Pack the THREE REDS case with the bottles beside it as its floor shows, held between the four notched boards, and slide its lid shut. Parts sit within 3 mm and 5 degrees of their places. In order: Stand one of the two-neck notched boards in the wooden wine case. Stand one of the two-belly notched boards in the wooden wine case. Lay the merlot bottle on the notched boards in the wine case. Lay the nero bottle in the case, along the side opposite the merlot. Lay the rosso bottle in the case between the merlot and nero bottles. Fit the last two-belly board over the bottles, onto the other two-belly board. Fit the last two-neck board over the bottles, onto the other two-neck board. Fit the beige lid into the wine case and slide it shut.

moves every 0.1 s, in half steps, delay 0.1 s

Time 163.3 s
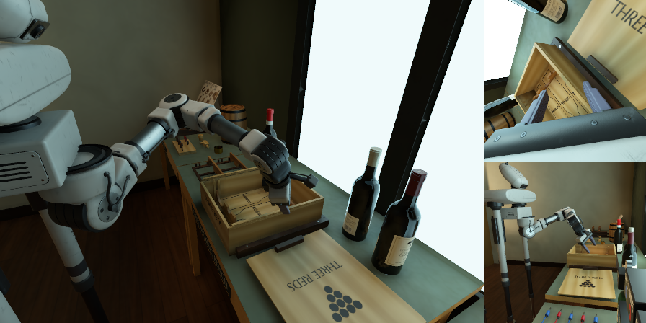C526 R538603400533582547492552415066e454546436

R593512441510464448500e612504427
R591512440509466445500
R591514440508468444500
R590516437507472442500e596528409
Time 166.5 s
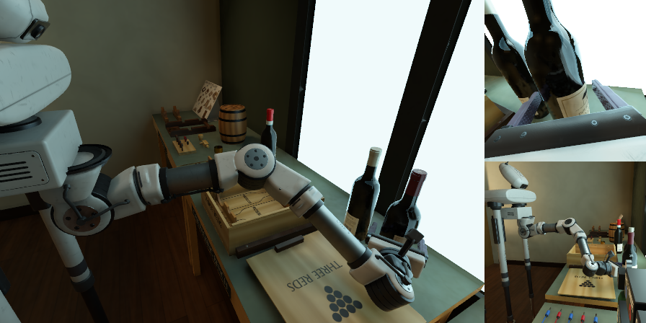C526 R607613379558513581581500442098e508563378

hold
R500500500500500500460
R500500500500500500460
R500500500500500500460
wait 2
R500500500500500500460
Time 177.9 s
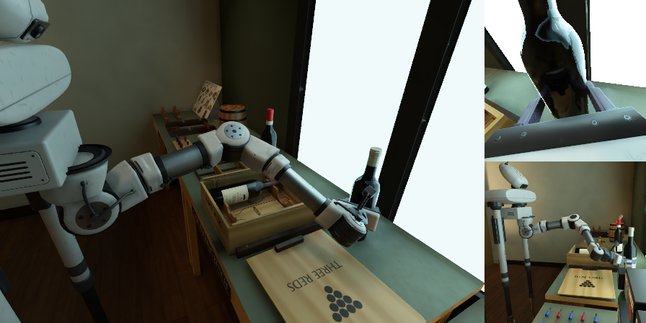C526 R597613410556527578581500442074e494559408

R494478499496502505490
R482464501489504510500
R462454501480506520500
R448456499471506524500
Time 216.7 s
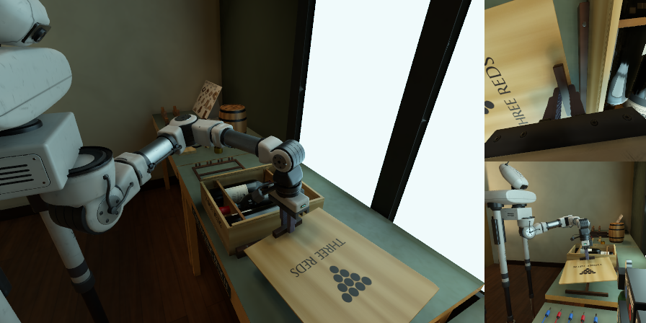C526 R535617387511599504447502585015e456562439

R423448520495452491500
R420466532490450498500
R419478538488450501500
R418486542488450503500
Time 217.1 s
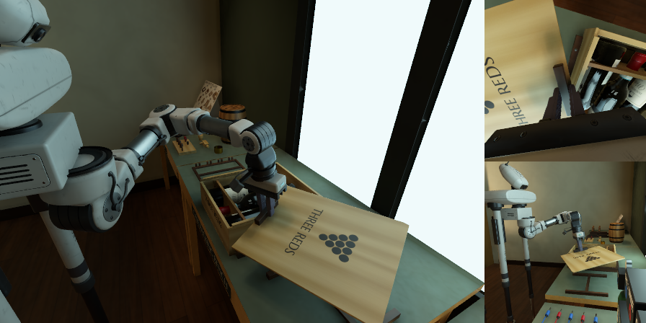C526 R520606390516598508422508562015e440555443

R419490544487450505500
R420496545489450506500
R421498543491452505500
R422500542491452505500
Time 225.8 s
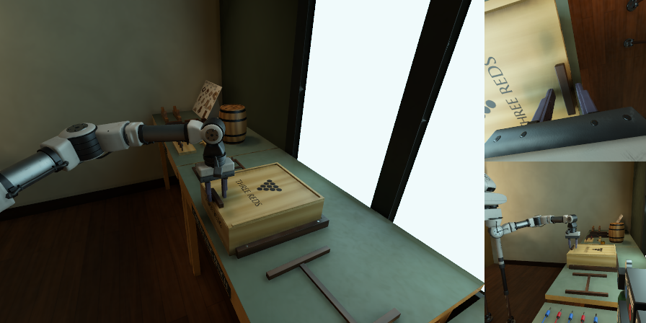C526 R481614420501600501409501458040e390561411

R498478499
R496462498
R489450495
R478438490
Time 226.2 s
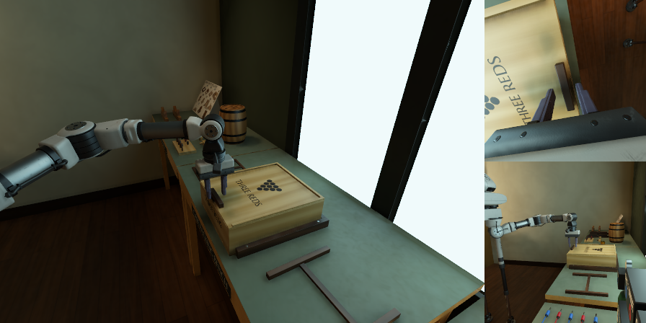C526 R480610420501600501409501458040e390559411

R467426485
R464422483
R467430485
R475446488
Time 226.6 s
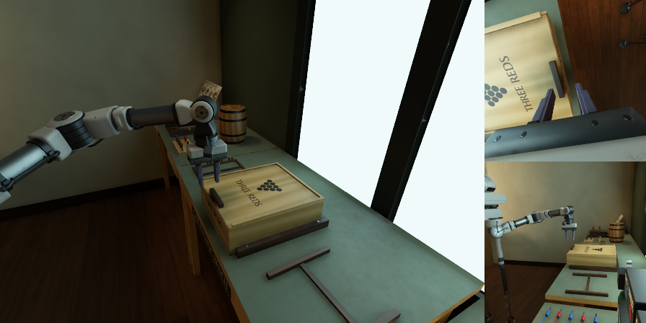C526 R475598418501600501409502458040e384552411

R482462492
R489476495
hold
hold
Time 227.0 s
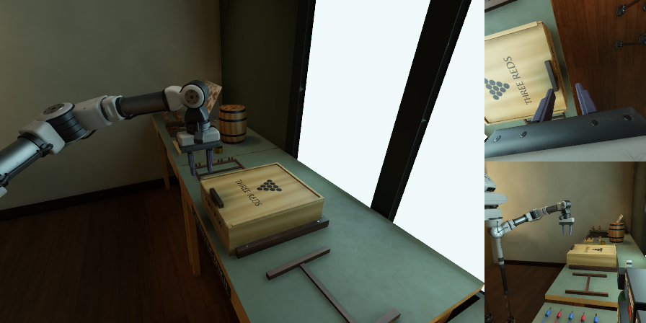C526 R470587415501600501409502458040e381547411

hold
hold
hold
hold
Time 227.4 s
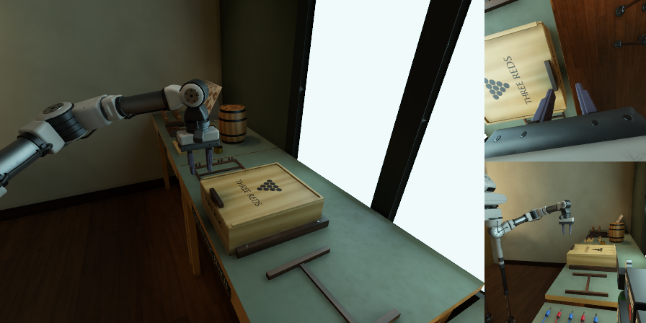C526 R470587415501600501409501458040e381547411

hold
hold
hold
hold
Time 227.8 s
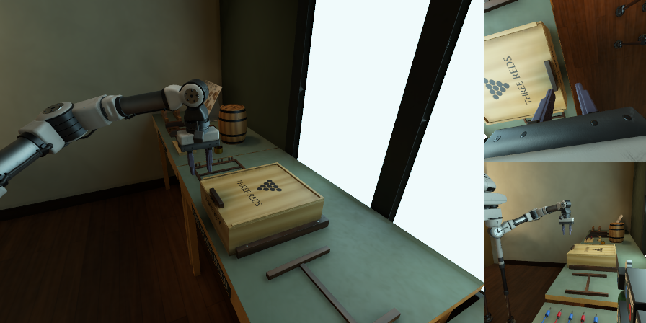C526 R470587415501600501409501458040e381547411

done
